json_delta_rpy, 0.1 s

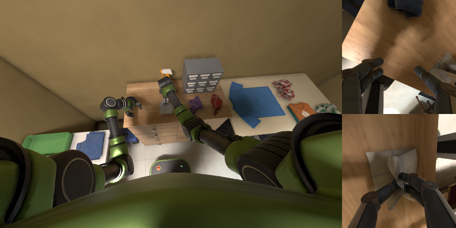R 602 -4 222, -30 1 -95, -95 4 30, 0, tips 0 -2 145, 12 8 148, -12 10 145. L 529 225 255, 11 -18 -98, 52 -82 21, 60, tips 0 39 146, 12 -38 146, -12 -38 146. Base. Camera 97 -4 1015, 45 -4 -89, -8 -100 0

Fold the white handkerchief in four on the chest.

{"right": {"position": {"x": 3.6, "y": -0.5, "z": -6.5}, "rotation": {"roll": 0.1, "pitch": 2.6, "yaw": 0.0}}}
